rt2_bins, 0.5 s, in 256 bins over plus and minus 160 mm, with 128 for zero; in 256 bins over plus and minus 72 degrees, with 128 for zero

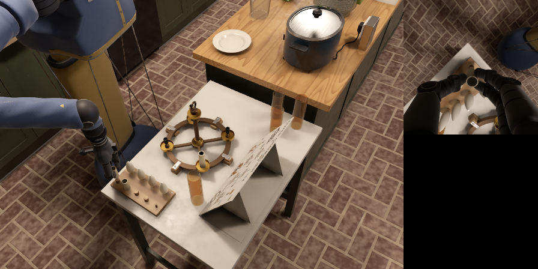R 432 -491 109, 1 0 -100, -58 81 0, 13, tips 0 -19 176, 15 17 178, -15 17 178. Base. Camera 1180 -1000 1255, -34 54 -77, 88 46 -7

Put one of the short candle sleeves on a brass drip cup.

0 157 199 187 129 128 128 255 128 128 128 128 128 128 128 128 128 128 128 128
